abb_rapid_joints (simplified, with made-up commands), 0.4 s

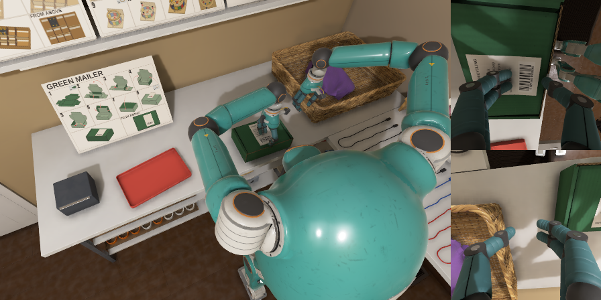R joints 95 69 -95 99 98 -69 -44, 477 -266 132, 1 1 -100, -2 100 1, 35, tips 0 -26 145, 12 26 146, -12 25 146. L joints 83 17 -70 82 77 -91 80, 415 -65 81, -5 1 -100, -100 -2 5, 49, tips 0 35 145, 12 -31 146, -12 -31 146. Torso joints 479. Base. Camera -119 346 936, 52 -22 -83, -37 -93 2
T_ROB_R: MoveAbsJ [95.1,69.1,-94.7,99.4,97.8,-69.4,-43.5], v10, fine, tool0;
T_ROB_R: g_MoveTo 34.5;
T_ROB_R: Set_thumb [0.0,-26.2,145.4];
T_ROB_R: Set_index [11.5,25.5,146.3];
T_ROB_R: Set_middle [-11.5,25.3,146.4];
T_ROB_L: MoveAbsJ [83.2,17.4,-70.2,81.7,77.2,-90.6,80.4], v10, fine, tool0;
T_ROB_L: g_MoveTo 48.6;
T_ROB_L: Set_thumb [0.0,35.1,145.4];
T_ROB_L: Set_index [11.5,-30.5,145.7];
T_ROB_L: Set_middle [-11.5,-30.6,145.8];
Set_torso [479.4];
Set_base [0.0,0.0,0.0];

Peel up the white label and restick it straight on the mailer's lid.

T_ROB_R: MoveAbsJ [95.2,69.1,-94.7,99.3,97.9,-69.4,-43.6], v10, fine, tool0;
T_ROB_R: Set_thumb [0.0,-26.1,145.4];
T_ROB_R: Set_index [11.5,25.0,146.4];
T_ROB_R: Set_middle [-11.5,25.3,146.5];
T_ROB_L: MoveAbsJ [83.0,17.3,-70.5,82.1,77.0,-90.7,80.9], v10, fine, tool0;
T_ROB_L: g_MoveTo 50.0;
T_ROB_L: Set_thumb [0.0,31.7,145.4];
T_ROB_L: Set_index [11.5,-37.4,147.3];
T_ROB_L: Set_middle [-11.5,-35.1,147.5];
Set_base [0.1,0.0,0.0];
